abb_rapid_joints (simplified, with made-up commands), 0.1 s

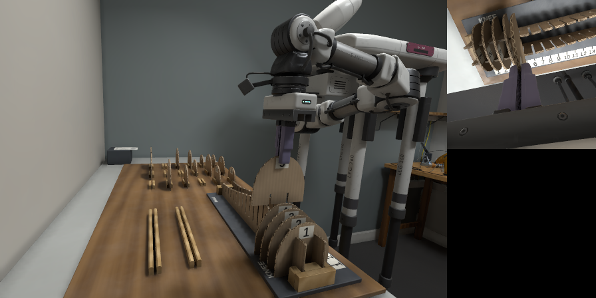R joints -96 104 81 91 75 98 2, 591 401 206, 0 0 -100, 1 -100 0, 3. Torso joints 615. Base. Camera 842 786 286, -31 -94 -16, -95 30 5
MoveAbsJ [-95.9,104.2,81.2,90.9,75.4,98.4,2.5], v10, fine, tool0;
g_MoveTo 2.7;
Set_torso [614.8];
Set_base [0.0,0.0,0.0];

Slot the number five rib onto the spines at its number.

MoveAbsJ [-96.6,103.7,81.2,91.9,76.0,97.5,2.3], v40, fine, tool0;
g_MoveTo 0.0;
Set_base [0.0,-0.1,0.0];
